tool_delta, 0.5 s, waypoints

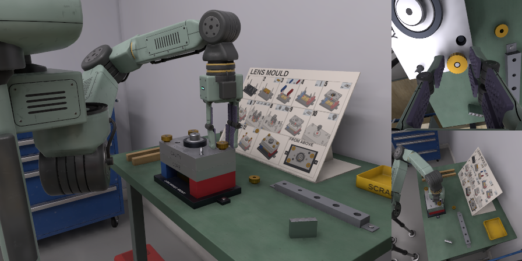R 53 204 721, 0 100 0, 95 0 31, 34. Base. Camera 1188, -1 24 97, 100 4 0

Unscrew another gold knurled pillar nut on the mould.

R500501501500500640500 B500500500
